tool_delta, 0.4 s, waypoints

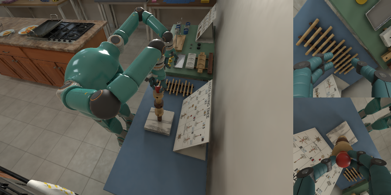R 9 538 501, 0 100 0, -66 -1 75, 22, tips 0 -19 144, 12 20 146, -12 21 146. L 135 712 912, 16 99 -6, 89 -12 44, 38, tips 0 28 146, 12 -27 147, -12 -27 147. Base. Camera 902, -8 77 63, 100 10 0

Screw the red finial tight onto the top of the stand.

R499501499500499599485t500522490i500482494m500480493 L500500501500500500499t500500500i500500500m500501500 B500500500
